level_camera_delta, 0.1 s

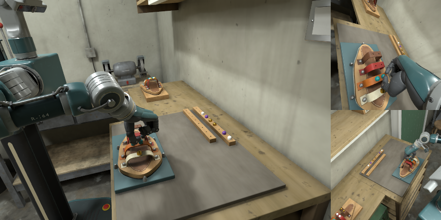R -98 327 508, 2 100 0, 53 -1 85, 0, tips 18 37 106, 18 58 108, 6 44 74, -10 40 66, -22 39 60. Base. Camera 415, -3 41 91, 100 8 0

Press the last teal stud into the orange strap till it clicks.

R500500500t500503500i500499500m500500500r500500500l500500500
